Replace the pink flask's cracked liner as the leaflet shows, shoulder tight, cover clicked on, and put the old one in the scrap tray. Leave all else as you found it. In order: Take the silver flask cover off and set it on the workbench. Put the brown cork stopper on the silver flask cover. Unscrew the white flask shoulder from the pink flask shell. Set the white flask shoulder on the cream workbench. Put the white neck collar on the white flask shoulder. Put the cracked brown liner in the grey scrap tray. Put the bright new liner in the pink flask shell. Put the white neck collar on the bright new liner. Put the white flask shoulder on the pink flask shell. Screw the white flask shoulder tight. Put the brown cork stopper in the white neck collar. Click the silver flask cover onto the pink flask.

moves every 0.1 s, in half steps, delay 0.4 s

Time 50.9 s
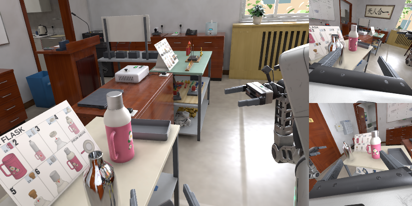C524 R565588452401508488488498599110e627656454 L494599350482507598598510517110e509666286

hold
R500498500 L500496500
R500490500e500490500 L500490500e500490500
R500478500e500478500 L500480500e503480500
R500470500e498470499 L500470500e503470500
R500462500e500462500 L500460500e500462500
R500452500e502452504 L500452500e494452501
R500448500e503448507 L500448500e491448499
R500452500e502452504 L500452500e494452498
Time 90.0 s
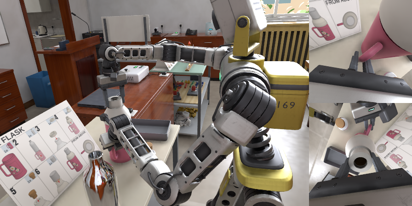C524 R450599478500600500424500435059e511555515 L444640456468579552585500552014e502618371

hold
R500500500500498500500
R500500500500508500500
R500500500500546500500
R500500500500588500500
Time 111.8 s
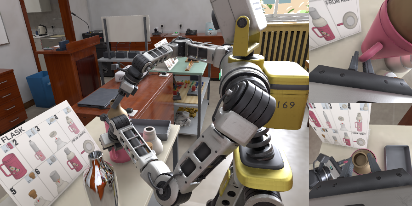C524 R448601478440580500499499600041e526554534 L444640455468579553585499552014e503618371

R499416502e504454495
R500400500
R500394500
R500392500
R498392499
R500394500
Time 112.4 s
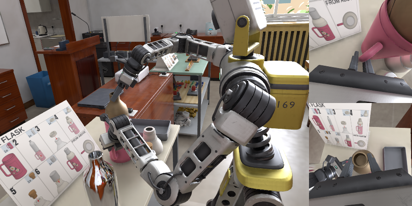C524 R448587478440580500499499600041e527545533 L444640455468579553585499552014e502618371

R507402515500504503500
R515412531500508503500
R528438560499512502500e538476520
R540468584499516502500e555492540
R545494597500516500500
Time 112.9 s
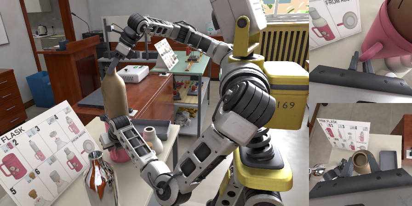C524 R448558478440580500500499600041e528534529 L444640456468579553585499552014e502618371

R547512596500516500500
R544532589500518500500
R542548585500518500500
R536564576501518498500
R532574568501518498500
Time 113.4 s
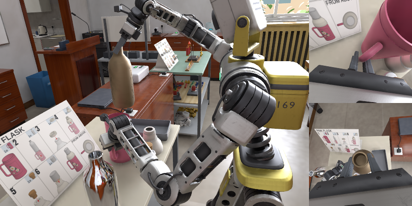C524 R458547499440580508512500599041e541533539 L444640455468579553585500552014e503618371

R528582557500518500500
R525588548498516499500
R520592537498516499500e533530512
R514588528501516498500e526520509
R510570517501512498500e514516505
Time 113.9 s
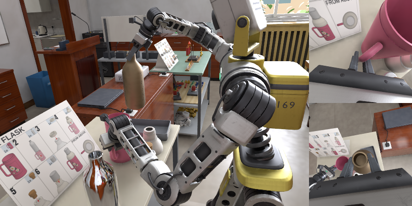C524 R468564520442579518529499596041e557545549 L444640455468579553585499552014e503618371

R506548509498508499500e502518501
R502522504498504499500e502508501
hold
hold
hold
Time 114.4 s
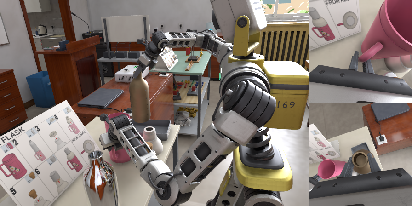C524 R472587528445579526542500591041e563552551 L444640455468579553585499552014e503618371

R506512495
R511530491
R510542493
R504544498
R503540500
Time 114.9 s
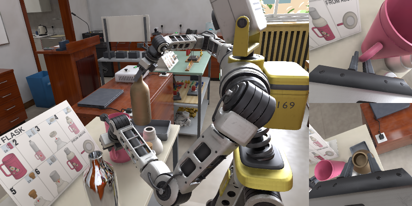C524 R472589529446580526543500590041e563552552 L444640455468579553585499552014e502618371

R501532498
R501522498
R500512500
R500504500
hold
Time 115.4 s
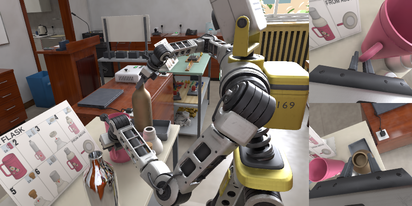C524 R473601528446580526543500590041e564556552 L444640455468579553585499552014e502618371

hold
hold
hold
R501500498
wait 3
R500502500500500500521
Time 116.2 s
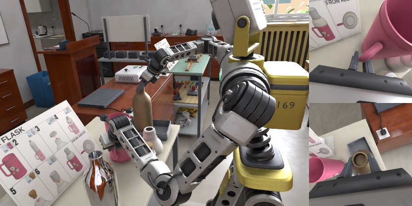C524 R473603528446580526543500590041e563556552 L444640455468579553585499552014e502618371

hold
hold
hold
R507490497
R520474492
R533464475500498500500
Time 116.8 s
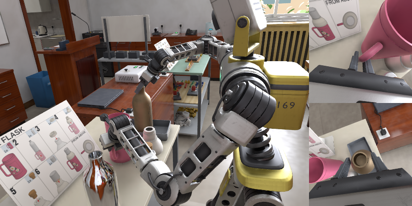C524 R473603527446580526543499590062e563557552 L444640455468579553585499552014e502618371

R544468453498490499500
R546492437500486497503
R541522426500484497500
R532548422500482497504e483506500
R525560424498482499500e474510498
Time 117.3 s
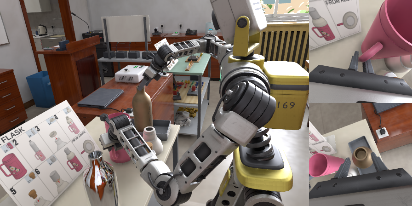C524 R480597522445580524540500592062e567555552 L444640455468579553585499552014e502618371

R523564428498482499503e465518494
R519568430500482497500e455520494
R513570435500484497500
R511570441498484499500
R507560453498486499500
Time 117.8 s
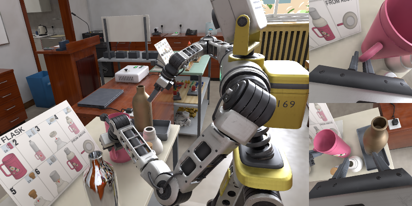C524 R489609501443581515524499597072e562558552 L444640455468579553585500552014e503618371

R501542471498490499500
R498524486
R497514493500498500500
R498506496500498500500
R498502499
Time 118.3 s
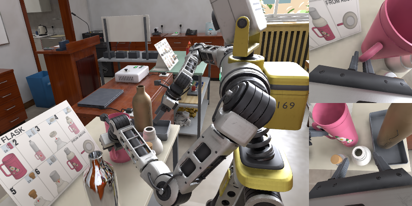C524 R491626487443582507511500599072e551566548 L444640455468579553585499552014e502619371

hold
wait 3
R489518502
R476534502
R472540504
R475538504498500499500
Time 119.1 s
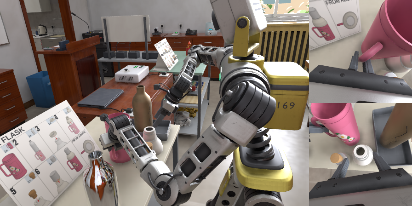C524 R491628487443582506510500600072e550567548 L444640455468579553585499552014e502619371

R479532502e486508492
R484522501e489504495
R493512500e494500498
hold
hold
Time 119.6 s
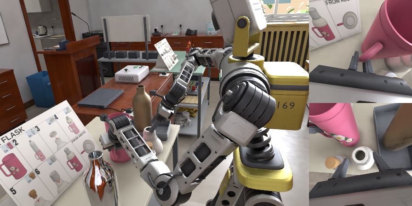C524 R485637487443582505510500600072e546571546 L444640455468579553585500552014e502618371

R500498500500500500460
R500498500500500500460
R500500500500500500460
R500500500500500500490
R500500500500500500490
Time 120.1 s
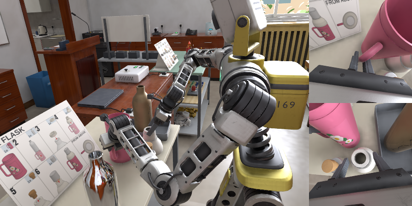C524 R483639487443582505510500600070e545571545 L444640455468579553585500552014e503618371

R500500500500500500490
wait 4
L500500500499500502519
hold
hold
hold
L503488492
L512468479
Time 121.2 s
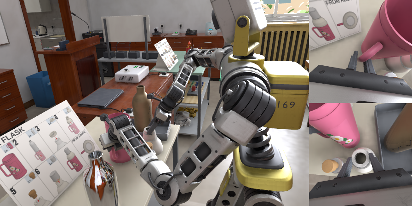C524 R483639487443582505510500600050e545571545 L444640455468579552585500552032e503618371

L520448465
L525430456501498498500
L520416453501494498500
L506406458498488499500
L499404454498486499508
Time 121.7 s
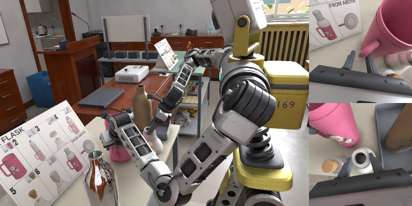C524 R483639487443582505510500600050e545571545 L447634451467579552585501552033e502618367

L497412443498484499500e464462474
L499422427498484499508e463454449
L501432417498484499500e472450430
L506444410498484499509e485454422
L508454404500484497500e499452410
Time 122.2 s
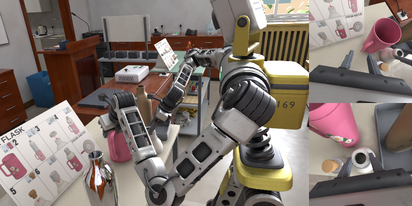C524 R483639487443582505510500600050e545571545 L449609438463579548579500561041e495611361

L510464398500484497504e514456406
L509472395498484499500e529454400
L511480397498484499500e542460402
L511488399500484497500
L508498414498488499500
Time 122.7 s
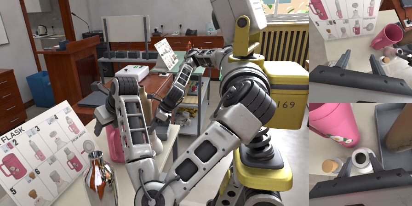C524 R483639487443582505510500600050e545571545 L451595412456580541569500573062e493598338

L502506440498492499500
L500506466498494499500
L499504484
L499502494
L500502497
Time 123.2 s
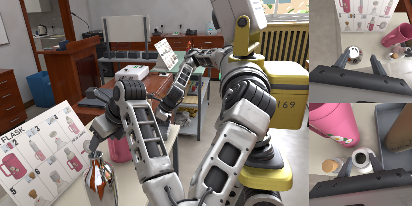C524 R483639487443582505510500600050e545571545 L454592388452581535559500581062e507590317

hold
hold
L490518497
L480536498
L476542505
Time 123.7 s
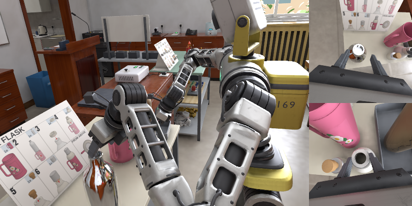C524 R483639487443582505510500600050e545571545 L454593386452581534558500581062e509590315

L479538512
L483530513
L487522511
L494510505
hold
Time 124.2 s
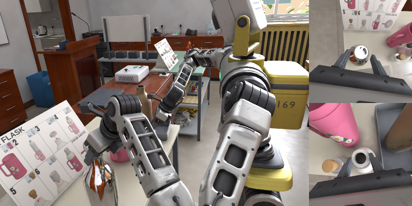C524 R483639487443582505510500600050e545571545 L449601387452581534558500581062e510593316

L500500500
L500500500500500500460
L500500500500500500460
L500500500500500500460
hold
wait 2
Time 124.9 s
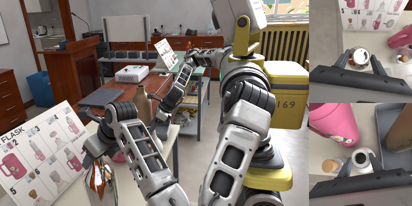C524 R483639487443582505510500600050e545571545 L448604388452581534558500581062e510595318

L500500500500500500460
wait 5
L500474503500504500500
L500446510501510498500
L499422529502518501500
L502412548500526503500
L504410560500530503500
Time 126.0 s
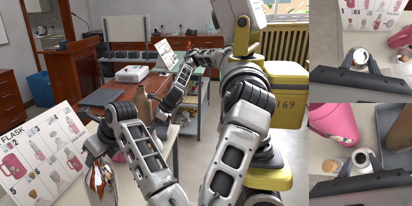C524 R483639487443582505510500600050e545571545 L448604388453581534558500581041e509594318

L503412567503530502500e434452551
L501418573503526502500e441436544
L502422576502522501500e446430547
L503426581502520501500e450436558
L503432584502518501500e456442567
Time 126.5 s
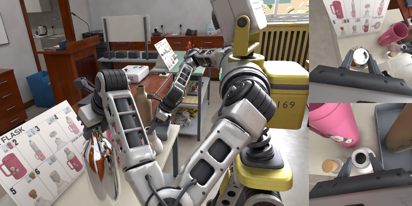C524 R483639487443582506510500600050e545571545 L448582399462582543575500566041e491585330

L504438587502514501500e465440566
L504442590502510501500e471442570
L503448594500508503500e476448581
Re500502500 L502454596500508503500e483454584
L503458598
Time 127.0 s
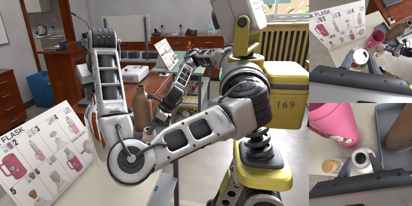C524 R483639487443582506510500600050e545571545 L448562422471581551587499550040e478567346

L501464600
L503472601502498501500
L503478601503496500500
L501488600503494500500
L502496593502492501500
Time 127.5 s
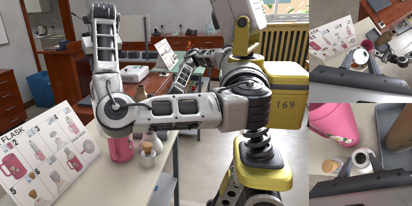C524 R483639487443582505510500600050e545571545 L449550448474581552590500544040e473553370

L501506570502492501500
L500510547502492501500
L499508522
hold
hold
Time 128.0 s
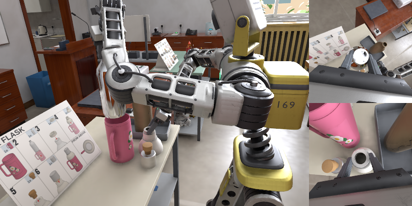C524 R483639487443582505510500600050e545571545 L449547475472581551587500549040e477545391

hold
L501518498
L501542498500502500500
L501560498
L500570497498500499500
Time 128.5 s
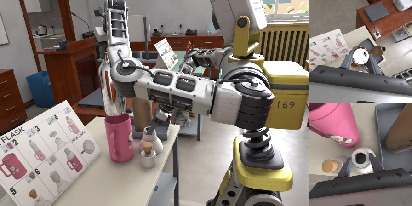C524 R483639487443582505510500600050e545571545 L449548479470581551586500551040e478545394

L501582498e492558487
L500590500
L500594500
L500592500
L501588498
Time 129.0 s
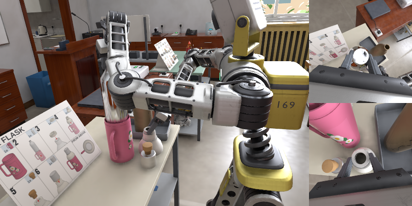C524 R483639487443582505510500600050e545571545 L449563479470581551586500550041e475557390

L503580500
L501560498
L501542498
L500532500
L500528500
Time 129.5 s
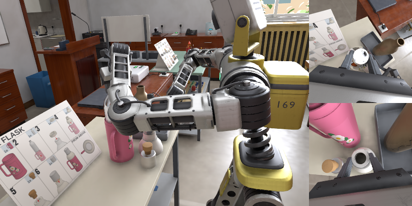C524 R483639487443582505510500600050e545571545 L449589479470581551586500551040e476572385

L500516500
L501506498
L501502498
hold
hold
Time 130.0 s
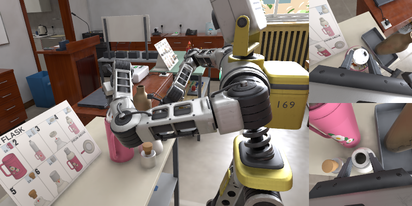C524 R483639487443582505510500600050e545571545 L449600479471581551586500550040e477577384

L500502500500500500521
hold
hold
hold
L503490492
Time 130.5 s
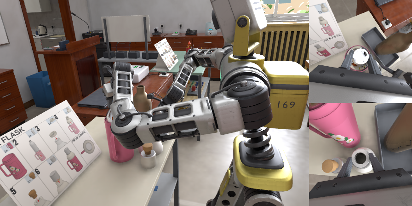C524 R483639487443582505510500600050e545571545 L449601479470581551586500550058e477577383

L510470480
L516464457
L520478428
L515506412502500501485
L509538410
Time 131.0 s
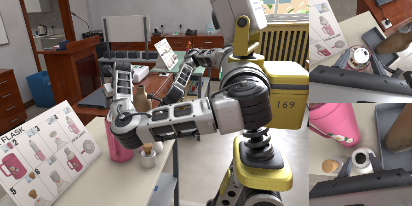C524 R483639487443582505510500600050e545571545 L450598477470581551586500550061e476576382

L502562420502498501477
L496576430
L491586444
L488590459502500501500
L487578473
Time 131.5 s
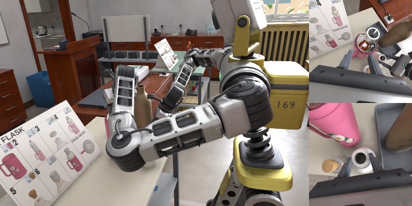C524 R483639487443582505510500600050e545571545 L454602455469580552586500551034e478582359

L489554487
L491532499
L496518502
hold
L500502500
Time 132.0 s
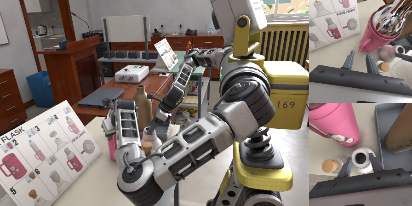C524 R483639487443582505510500600050e545571545 L451623446468579552586500551034e485591347

hold
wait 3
L500516510501494498500
L498532520503490500500
L492542529
L483544530500496500500
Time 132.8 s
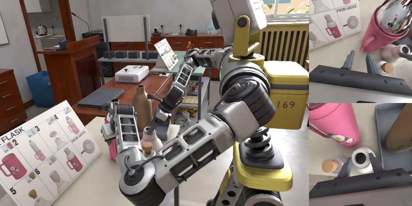C524 R483639487443582505510500600050e545571545 L450625446468579552586500552034e485592348

L484542525
L486534522
L488524516
L492518511
L495510506
